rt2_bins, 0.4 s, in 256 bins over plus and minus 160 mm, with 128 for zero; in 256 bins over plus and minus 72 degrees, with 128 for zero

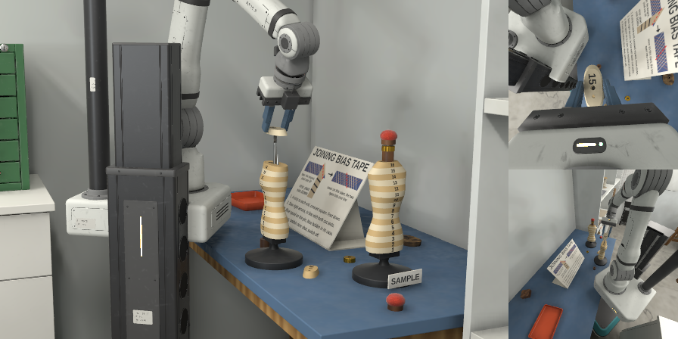R -80 -279 319, 45 28 -85, 54 -84 0, 36. Base. Camera -1707 -550 495, 97 19 -17, 19 -98 1

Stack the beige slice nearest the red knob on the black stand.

0 128 128 121 128 128 128 194 128 128 128
